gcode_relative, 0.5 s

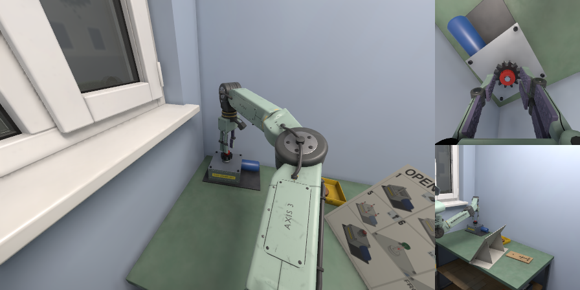R 829 160 172, 0 0 -100, -87 49 0, 41. Base. Camera 242 27 538, 82 26 -51, 30 -95 0

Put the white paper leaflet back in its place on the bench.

G91 G1 X-37.3 Y-78.2 Z42.2 A-5.5 B-1.4 C12.4 S40.0
